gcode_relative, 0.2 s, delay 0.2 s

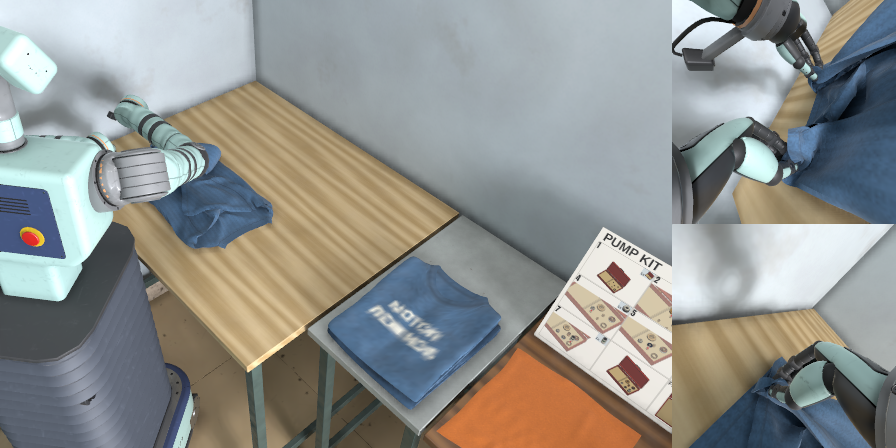R 607 -30 44, 4 11 -99, 93 -38 -1, 1, tips 14 33 104, 18 46 105, 4 46 104. L 477 53 31, 13 5 -99, -93 -34 -14, 0, tips 14 -34 103, 18 -46 105, 4 -46 104. Base. Camera -831 -698 1174, 72 5 -69, 12 -99 5

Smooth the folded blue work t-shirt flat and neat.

T1 G91 G1 X-5.8 Y5.7 Z-2.1 A-0.2 B1.3 C-1.3 S0.0
